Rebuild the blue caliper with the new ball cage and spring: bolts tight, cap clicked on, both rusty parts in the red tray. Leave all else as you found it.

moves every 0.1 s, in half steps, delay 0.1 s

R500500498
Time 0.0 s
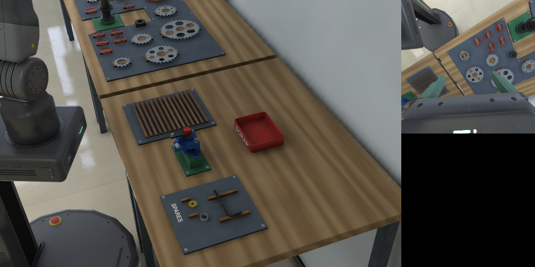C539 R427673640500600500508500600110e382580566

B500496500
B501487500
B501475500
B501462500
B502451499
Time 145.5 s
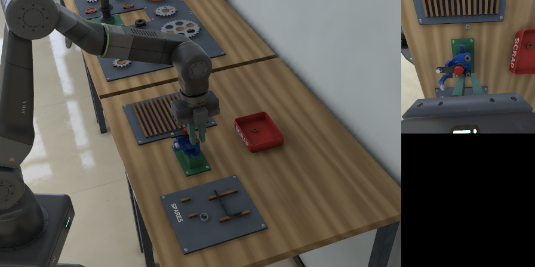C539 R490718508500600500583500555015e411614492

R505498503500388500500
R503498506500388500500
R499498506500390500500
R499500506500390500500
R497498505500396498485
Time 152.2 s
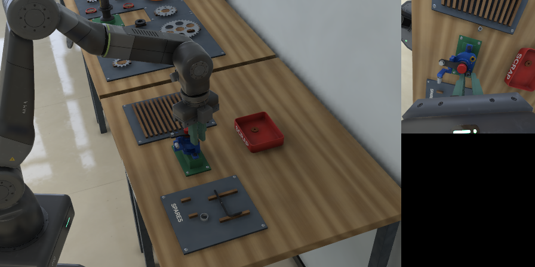C539 R491719509500600500570500571014e412614493

R501498506500388500500
R499500506500388500500
R497498505500396500486
R498498502500434500500
R498498500502480500500
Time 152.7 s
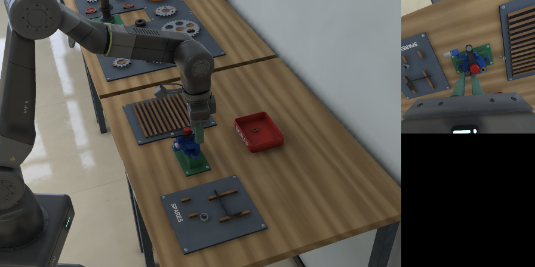C539 R491719510500600500471500596014e412615494

R499500496502540500500
R499498494500588500500
R497498492500610500500
R497498492500612500500
R495498493500612500500
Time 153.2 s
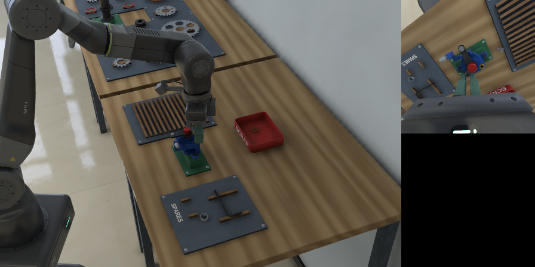C539 R491719509500600500529500596009e412615493

R493498493500614500500
R493498493500614500500
R491498495500606500510
R493498497500564500506
R496498499500514500500
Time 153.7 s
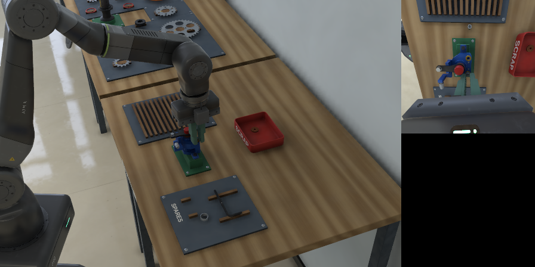C539 R490719508500600500594500535009e411614492

R500498500500456500500
R504500501500412500500
R505500503500392500500
R503498504500390500500
R501498506500390500500
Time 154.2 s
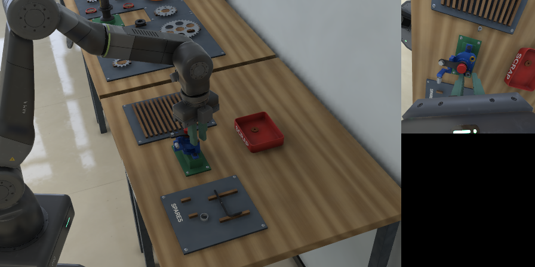C539 R491719509500600500562500578016e412614493

R501498506500388500500
R499500506500388500500
R497500507500396500485
R497498505500434500500
R498498500500480500500
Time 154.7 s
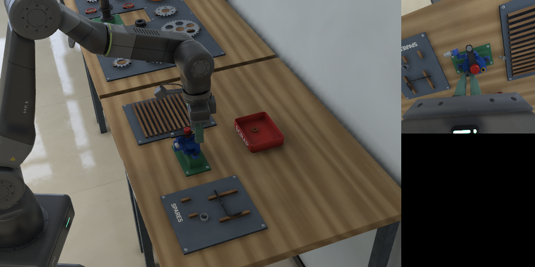C539 R491719510500600500477500597009e412615493

R499498496500540500500
R499498494500588500500
R499498492500610498500
R497498492500612498500
R495498493500612500500
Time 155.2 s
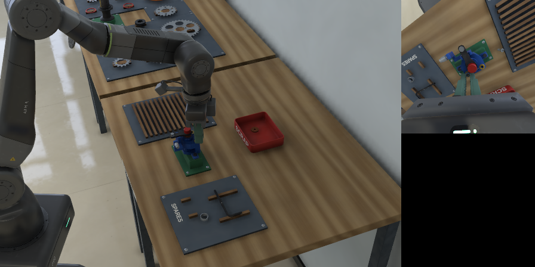C539 R491719509500600500529500596009e412615493

R495498493502614500500
R493498493502614500500
R493498495500606500500
R493498497500566500500
R496498499500524500500
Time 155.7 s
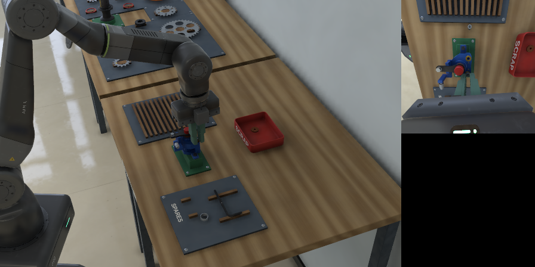C539 R490719508500600500596500529009e411614492

R498498498
hold
R498498498500500500510
R498498498500498500506
R498498498500488500500
R500498500500452500500
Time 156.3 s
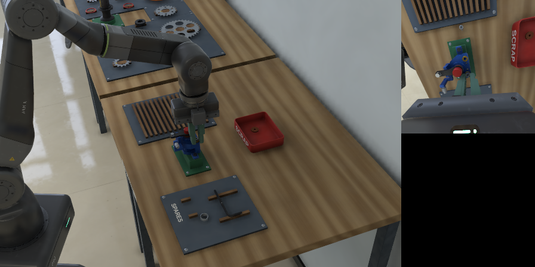C539 R490719508500600500597500525018e411614492

R504498501500414500500
R505500503500394500500
R503500504500390500500
R501498506500388500500
R501498506500388500500
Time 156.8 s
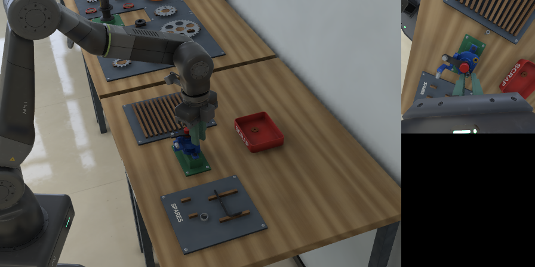C539 R491719509500600500545500589015e412615493

R499498506500388500500
R497498507500396500485
R497498505500434500500
R498500500500480498500
R499500496500540498500
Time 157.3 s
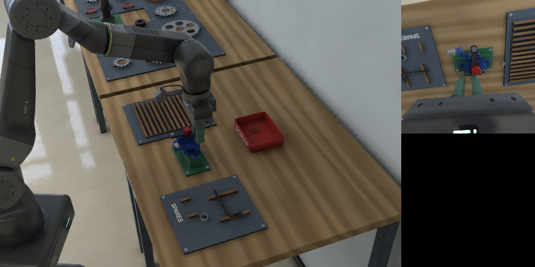C539 R491719511500600500468500595015e412615494

R499500494500588500500
R499500492502610500500
R497500492502612500500
R495500493500614500500
R493500493500614500500
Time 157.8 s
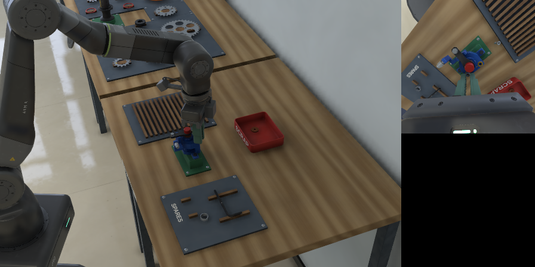C539 R491719509500600500538500592009e412614493

R493500493500614500500
R493500495500604500510
R493500497500564500506
R498500498500514500500
R500500500500456500500
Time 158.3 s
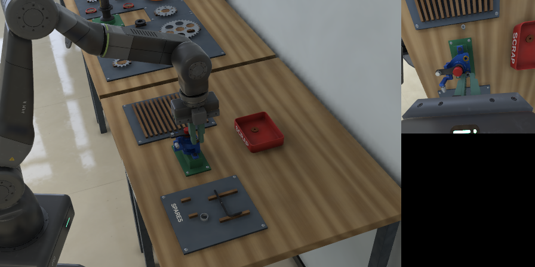C539 R490719508500600500596500527009e411614492

R502498502500412500500
R505498503500392500500
R503498504500390500500
R503498506500390500500
R501498506500388500500
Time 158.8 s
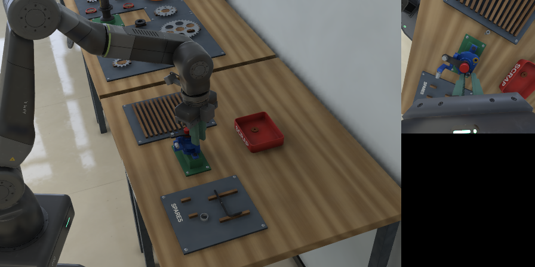C539 R491719509500600500545500589015e412615493

R499500506500388500500
R497498507500396500485
R496498503500434500500
R498498500500480500500
R499498496500540500500
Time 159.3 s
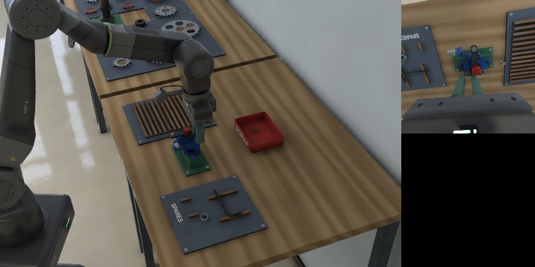C539 R491719510500600500467500594015e412615494

R499498494500588500500
R499498492500610500500
R497500492500612500500
R495498493500612500500
R495498493500614500500
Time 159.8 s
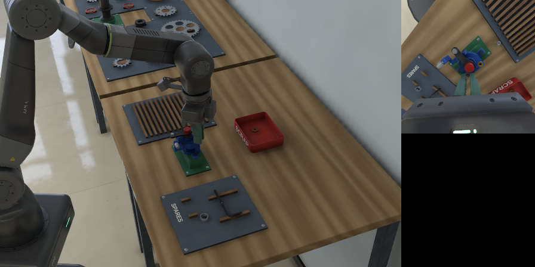C539 R491719509500600500538500592008e412615493

R493498493500614500500
R493498495500606498510
R495498497500564498506
R498498498500514500500
R500498500500456500500
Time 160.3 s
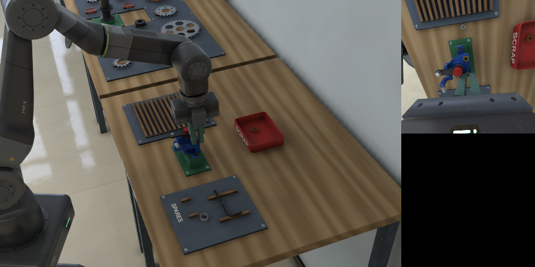C539 R490719508500600500596500527018e411614492

R502500502500412500500
R503500504500392500500
R503500504500390500500
R503498506500390500500
R501498506500388500500
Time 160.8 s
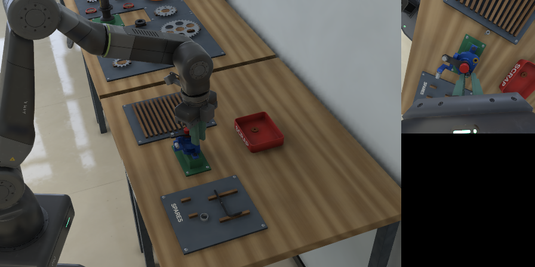C539 R491719509500600500545500589014e412615493

R499498506500388500500
R497498505500396500486
R496498503500434500500
R498498500500480500500
R499500496500540500500
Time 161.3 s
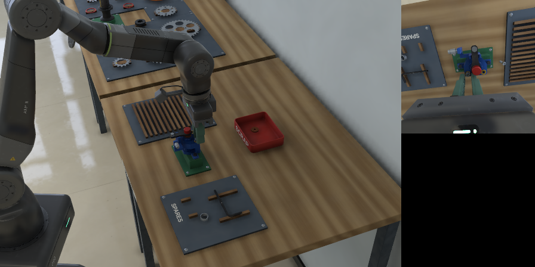C539 R491719510500600500467500594009e412615494

R499500494500588500500
R499500492500610500500
R497500492500612500500
R497500492500612500500
R495500493500614500500
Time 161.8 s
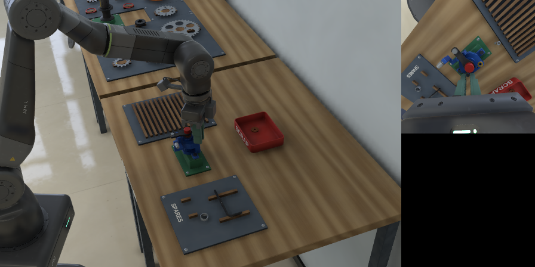C539 R491719509500600500548500588009e412615493

R493500493500614500500
R493500495500606500510
R495500497500564500506
R498500498500514500500
R500498500500456500500
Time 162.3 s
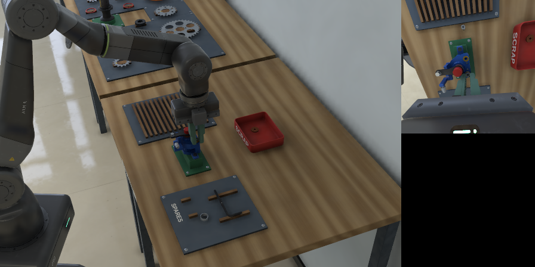C539 R490719508500600500596500527009e411614492

R502498502500412498500
R505498503500392498500
R503500504500390500500
R503500504500390500500
R501498506500388500500
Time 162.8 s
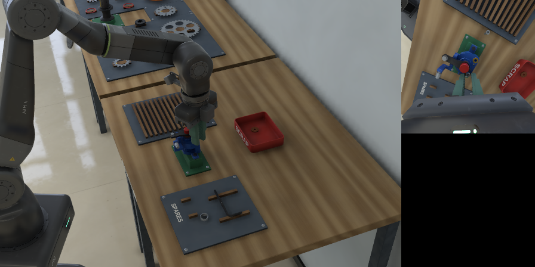C539 R491719509500600500554500584015e412614493

R499498506500388500500
R497498507500396500485
R497498505500432500500
R498498500500480498500
R499498496500540500500
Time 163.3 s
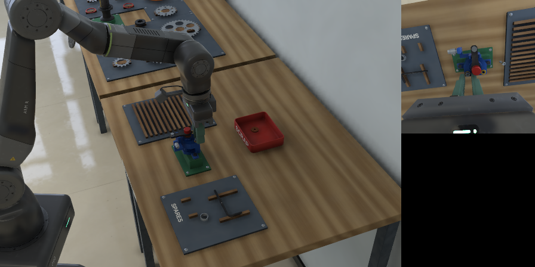C539 R491719510500600500467500594009e412615493

R499498494500588500500
R499498492500610500500
R497498492500614500500
R495500493500614500500
R493500493500614500500
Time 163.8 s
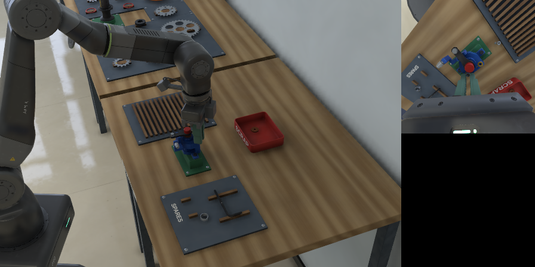C539 R491719509500600500538500592008e412615493

R493498493500612500500
R493498495500604500500
R493498497500568500500
hold
hold
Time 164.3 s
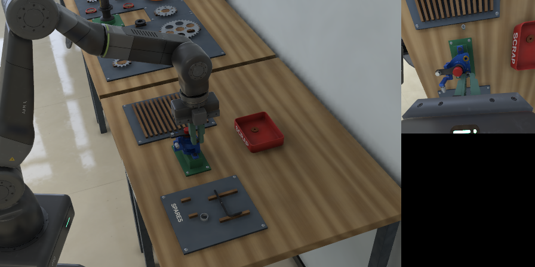C539 R490719508500600500597500525009e411614492

hold
hold
hold
hold
R498498498500500500510
R498498498500500500508
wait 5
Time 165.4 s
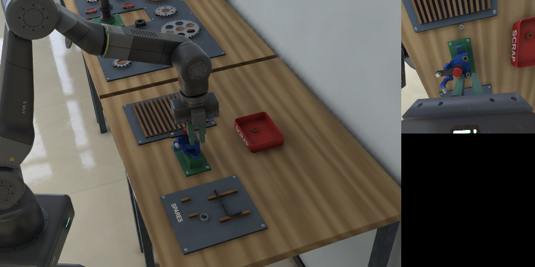C539 R490719508500600500597500525016e411614492

hold
R498474498
R498452502500496500500
R493452516500478500500
R489468530500454500500
R484484547500430500500
R482494558500416500500
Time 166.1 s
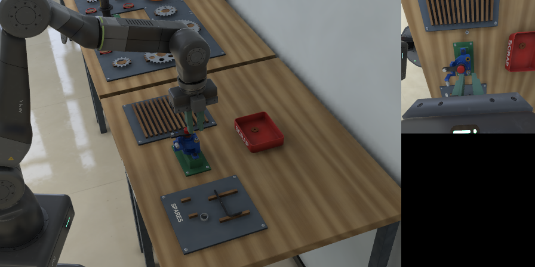C539 R489710511500600500591500541016e407613492

R480504562500408500500
R482514560502408500500
R485534553502408500500
R488552547500408500500
R491558540500414500500
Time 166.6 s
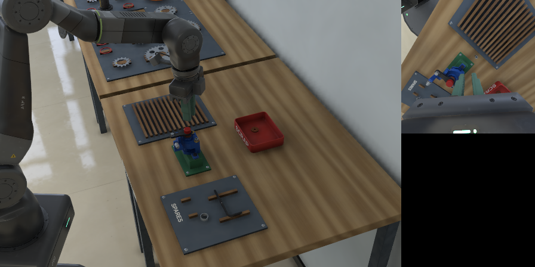C539 R485713527500600500532500595016e407613498

R490552536500422500500
R492538526500442500500
R493524517500462500500
R495512507502480500500
R496504503502490500500
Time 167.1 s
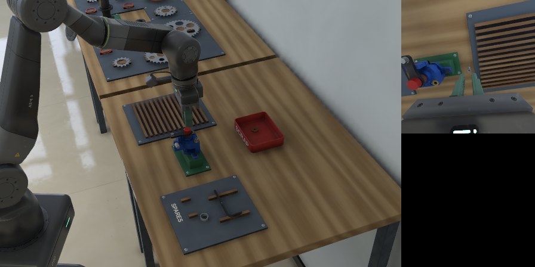C539 R483726536500600500469500595016e411617505

hold
hold
R500498498500500500500
hold
R498502498
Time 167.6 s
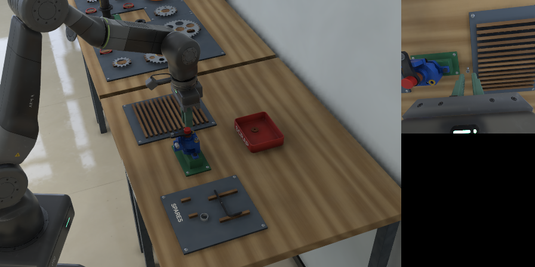C539 R483726536500600500466500594016e412617505

R498512498
R498520498
R500520498
R500516498
R498510498
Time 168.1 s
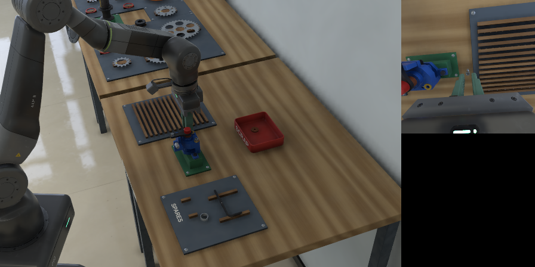C539 R483731536500600500466500594016e413618506

R498504498
hold
hold
R498498498500500500484
hold
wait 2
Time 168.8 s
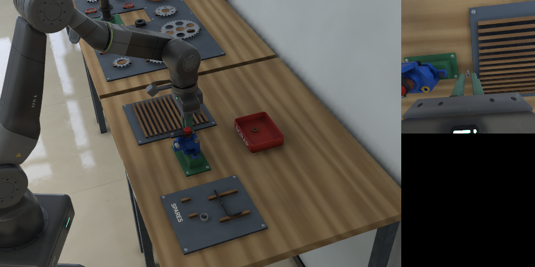C539 R483732536500600500466500594009e414619507

hold
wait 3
R500476498500498500500
R499456496500490500500
R499450494500466498500
R498460490500438500500
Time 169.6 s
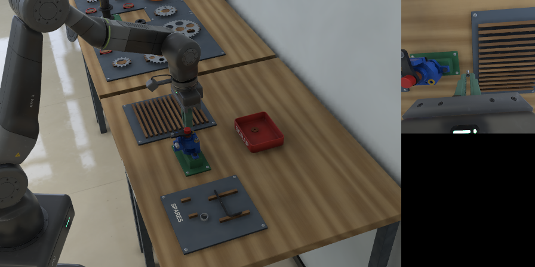C539 R483725536500600500456500590008e411617504

R500464488500422500500
R500466486500416500500
R499468484500414500500
R499468484500414500500
R497468484500414500500
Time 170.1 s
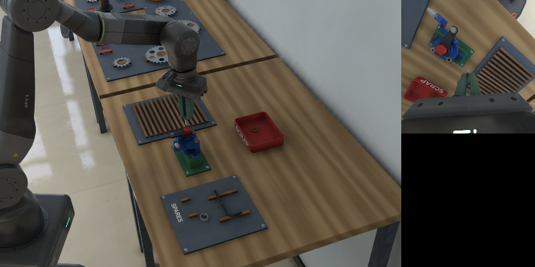C539 R483716533500600500406500534008e407614500

R497468482500414500500
R499468482500416500500
R500470478500422500500
R506478462500442500500
R513486449500466498500
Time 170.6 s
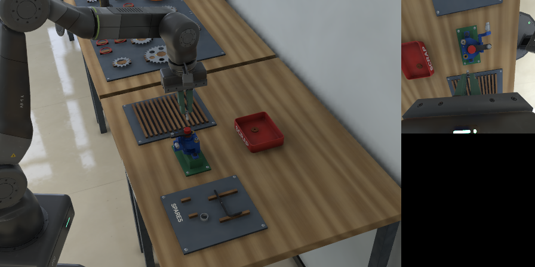C539 R483709528500600500405500468008e405613497

R512500455
R506512475
R500514490
R500508498
R498504500500498500500
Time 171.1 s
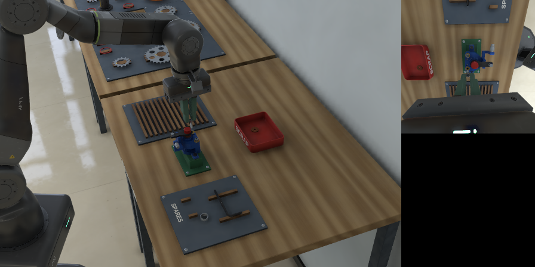C539 R486710520500600500408500460008e405612495

hold
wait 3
R500500498
R500504498498500502500
R500508498499500504500
R500510498499500504500
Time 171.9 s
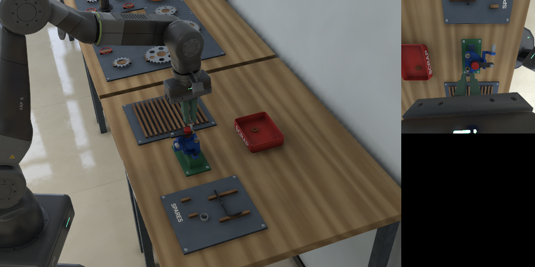C539 R486712521499600499409499459008e406613495

R499508496
R498508498
R498508498
R498508498
R498508498
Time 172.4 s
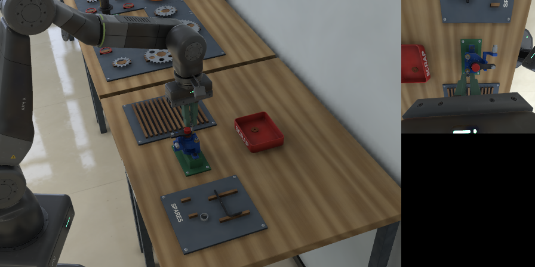C539 R486714520498600499409497459008e408614496

R498510498
R498510498
R498508498
R498508498
R498506498
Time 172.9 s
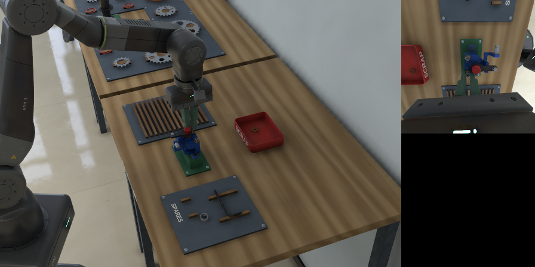C539 R486717520498600499409497459008e409614497

R500504498
R498500498
hold
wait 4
R500500500500546498500
R504500501501592496500
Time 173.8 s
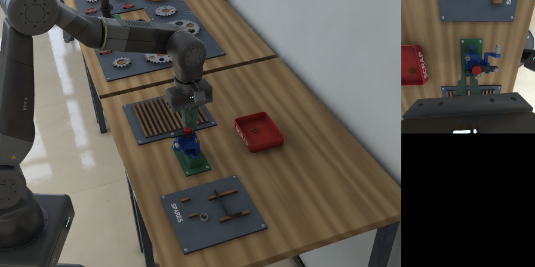C539 R486718520498600499407498462008e409614497

R504500501501610496500
R506500499501612496500
R506500497500612498500
R506500497500612500500
R503500495500612500500
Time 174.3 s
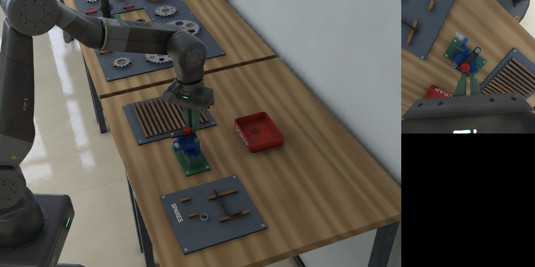C539 R487718520500600500426500567008e410614497

R503500493502606498510
R501500496502566498506
R500500498500514500500
R498498502500454500500
R495498505500412500500
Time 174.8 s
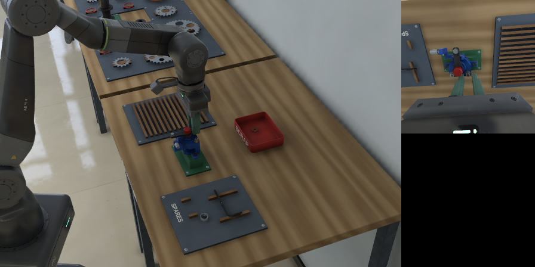C539 R488718520500600500461500592018e410614496

R492498503500392500500
R492498501500390500500
R492498501500390500500
R492498501500388500500
R492498499500388500500
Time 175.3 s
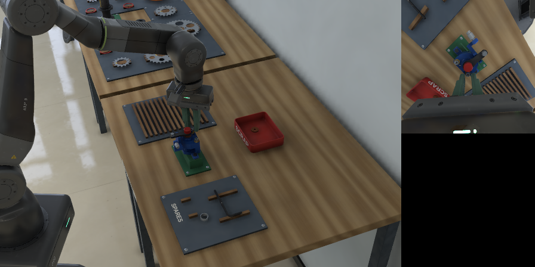C539 R487718521500600500400500508014e409614497

R491498497500396500486
R493500497500434500500
R496500499500480500500
R500498500500540498500
R504498499500588498500
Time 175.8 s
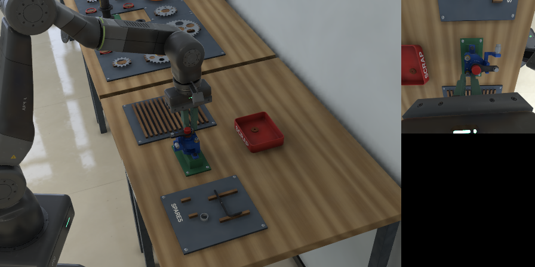C539 R486718521500600500407500463009e409614496

R506498499502610500500
R506498497502612500500
R505498495500612500500
R505498495500614500500
R503498493500614500500
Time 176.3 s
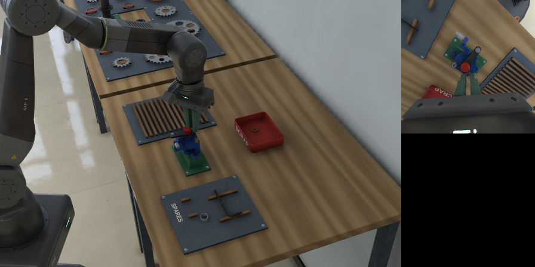C539 R487718520500600500419500558009e410614497

R501498494500606500510
R499498494500564500506
R498498498500514500500
R496498501500456500500
R495498505500412500500
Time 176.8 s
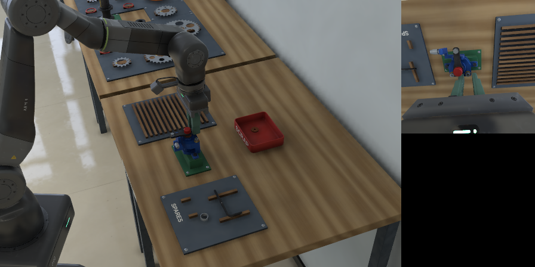C539 R488718520500600500461500592019e410614496

R495498505500392500500
R492498503500390500500
R492500501500390500500
R492498499500388500500
R491498497500388500500
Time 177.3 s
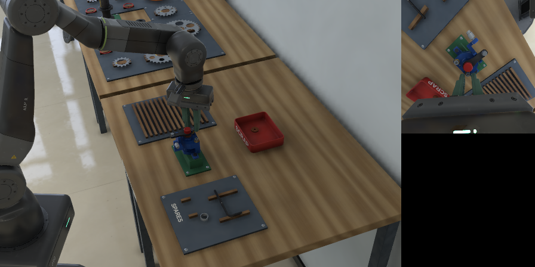C539 R487718521500600500400500508015e409614497

R491498497500396500485
R494498499500432500500
R496498499500480500500
R500500500500540500500
R504500499502588498500
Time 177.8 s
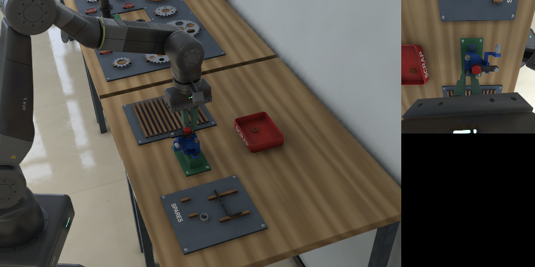C539 R486718521500600500407500463009e409614496

R506500499502610498500
R506500497500614500500
R505500495500614502500
R503500493500614500500
R503500493500614500500
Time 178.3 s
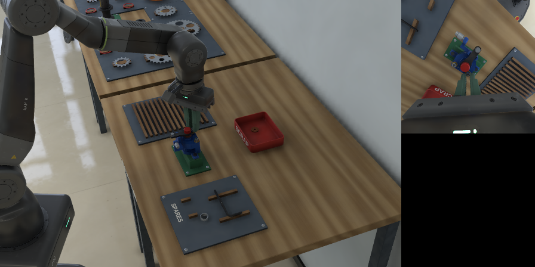C539 R488718520500600500419500559008e410614497

R501500494500604500510
R499500494500564500506
R498500498500514500500
R496500501500456500500
R494500503500412500500
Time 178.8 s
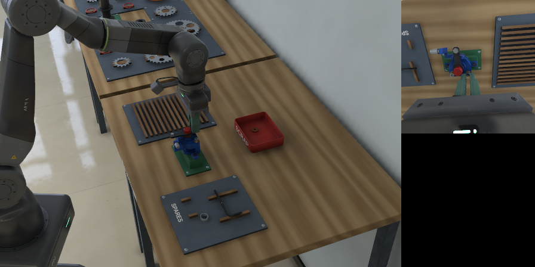C539 R488718520500600500460500592014e410614496

R495498505500392500500
R492498503500390500500
R492498501500390500500
R492498499500388500500
R492498499500388500500
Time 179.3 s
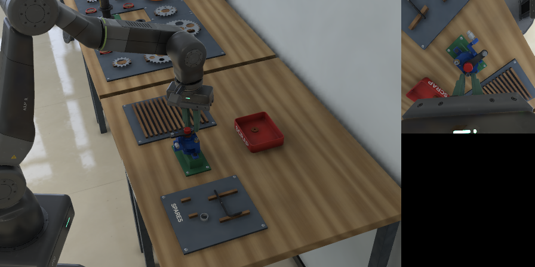C539 R487718521500600500402500518014e410614497

R491498497500396500486
R493498497500434500500
R496498499500480500500
R500498500500540500500
R504498501500588500500
